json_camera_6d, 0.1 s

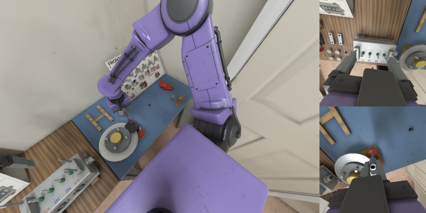R -191 34 586, 0 56 83, 82 -47 32, 20. L -485 230 346, 0 56 83, 70 -60 40, 94. Base. Head -46 56. Camera 659, 0 -56 -83
{"right": {"position": [-0.191, 0.034, 0.586], "rotation": [-0.571, -0.681, 0.458, 0.821, -0.472, 0.321], "gripper": 0.020}, "left": {"position": [-0.485, 0.230, 0.346], "rotation": [-0.716, -0.580, 0.388, 0.698, -0.596, 0.397], "gripper": 0.094}, "base": [0.000, 0.000, 0.000], "head": [-0.800, 0.982]}

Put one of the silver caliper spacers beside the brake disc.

{"right": {"position": [-0.190, 0.038, 0.592], "rotation": [-0.571, -0.682, 0.458, 0.821, -0.472, 0.321], "gripper": 0.000}, "left": {"position": [-0.485, 0.230, 0.346], "rotation": [-0.716, -0.580, 0.388, 0.698, -0.595, 0.398], "gripper": 0.094}, "base": [0.000, 0.000, -0.001], "head": [-0.798, 0.981]}
